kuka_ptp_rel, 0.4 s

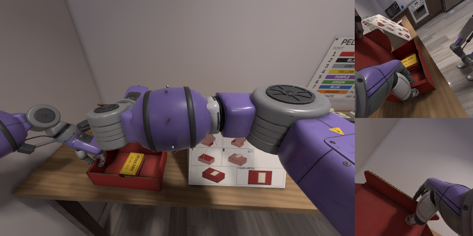R joints 122 -4 -95 94 15 -95 98, 573 173 245, 66 4 -75, 75 1 67, 30, tips 15 16 125, 15 78 125, 7 44 74, -10 41 72. L joints 100 76 -79 96 114 -66 -66, 456 330 59, -1 8 -100, -22 97 8, 0, tips 14 -38 123, 17 -55 124, 6 -44 65, -10 -41 58. Torso joints 393. Base. Head 6 34. Camera 186 9 470, 82 8 -56, 10 -100 0

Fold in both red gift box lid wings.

R: PTP_REL {A1 -6.65, A2 2.42, A3 -3.73, A4 4.30, A5 -21.90, A6 -0.89, A7 2.59}
R: GRIP(29.7)
R: SET_ring({ring_x 0.2, ring_y -0.8, ring_z 0.5})
L: PTP_REL {A1 -0.26, A2 -0.18, A3 -0.15, A4 -0.29, A5 0.01, A6 0.18, A7 -0.22}
L: SET_thumb({thumb_x 0.2, thumb_y 4.2, thumb_z 2.1})
L: SET_index({index_x 0.4, index_y -3.0, index_z 2.3})
L: SET_middle({middle_x 0.1, middle_y -1.1, middle_z -0.8})
L: SET_ring({ring_x 0.0, ring_y -2.4, ring_z -1.4})
SET_torso({t1 1.8})
